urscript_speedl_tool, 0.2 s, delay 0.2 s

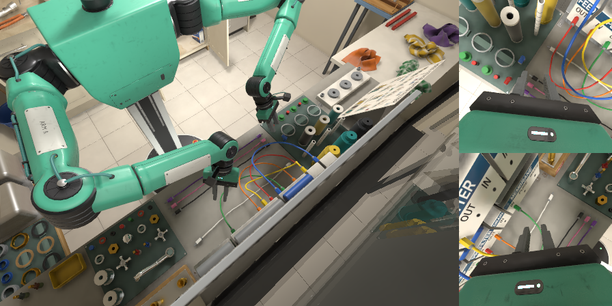R -35 718 192, -7 87 -49, -99 1 14, 24. L 194 757 516, 44 87 -22, -45 0 -89, 35. Base. Camera 923, 0 89 45, 100 0 0

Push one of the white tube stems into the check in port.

speedl(in_tool([0.076, 0.076, 0.128, -0.35, 0.00, 0.62]), a=5) # right
rq_move(200) # right
speedl(in_tool([0.002, -0.008, 0.067, 0.19, 0.03, -0.33]), a=5) # left
rq_move(174) # left
set_base([0.000, 0.000, 0.00])
